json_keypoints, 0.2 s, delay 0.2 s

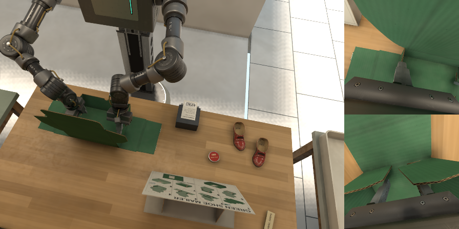R 525 -139 37, 2 7 -100, -100 6 -2, 64. L 597 96 102, 47 -3 -88, -6 -100 0, 0. Base. Camera 1002 375 1144, -47 -3 -88, -16 99 5
{"right": {"points": [521.9, -147.5, 157.1, 566.6, -141.1, 38.3, 482.9, -136.3, 36.6]}, "left": {"points": [539.6, 99.7, 207.6, 596.0, 86.1, 102.1, 597.2, 106.1, 102.1]}, "base": [0.0, 0.0, 0.000]}

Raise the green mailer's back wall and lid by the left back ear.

{"right": {"points": [531.3, -160.8, 139.3, 575.9, -156.5, 20.4, 492.2, -152.3, 18.7]}, "left": {"points": [542.1, 100.3, 200.7, 597.9, 87.1, 94.8, 599.0, 107.0, 94.8]}, "base": [0.1, 0.0, 0.000]}
